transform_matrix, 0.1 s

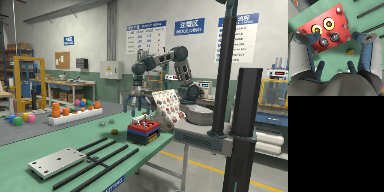R 404 181 967, 0 1 -100, 94 35 0, 124, tips 0 -70 158, 72 0 158, 0 73 158, -73 0 158. Base. Camera -150 972 1207, 53 -83 -15, -84 -54 5
matrix: -0.350 0.937 0.000 0.404 0.937 0.350 0.005 0.181 0.005 0.002 -1.000 0.967; gripper: 0.124; thumb: 0.000 -0.070 0.158; index: 0.072 0.000 0.158; middle: 0.000 0.073 0.158; ring: -0.073 0.000 0.158
base: 0.000 0.000 0.000

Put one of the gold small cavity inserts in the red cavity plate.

matrix: -0.407 0.913 0.006 0.449 0.913 0.407 -0.001 0.197 -0.004 0.005 -1.000 0.949; gripper: 0.104; thumb: 0.000 -0.058 0.158; index: 0.060 0.000 0.158; middle: 0.000 0.062 0.158; ring: -0.061 0.000 0.158
